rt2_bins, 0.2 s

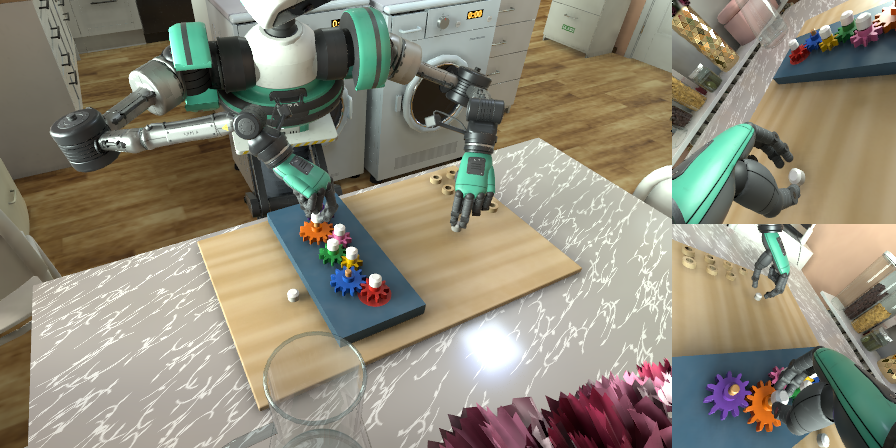R 465 -15 865, 2 3 -100, 57 82 4, 13, tips 14 34 124, 22 61 125, 5 62 125, -10 43 56, -22 41 51. L 503 292 820, 0 0 -100, -87 49 0, 28, tips 15 -25 124, 24 -68 125, 6 -68 126, -10 -40 66, -22 -39 60. Base. Camera 1172 -166 1447, -74 20 -65, 27 96 0

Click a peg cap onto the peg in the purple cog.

0 128 128 124 128 129 128 255 127 127 128 128 128 128 128 128 128 128 128 128 128 128 128 128 128 120 128 128 128 179 128 128 128 128 128 128 128 128 128 128 128 128 128 128 128 128 128 128
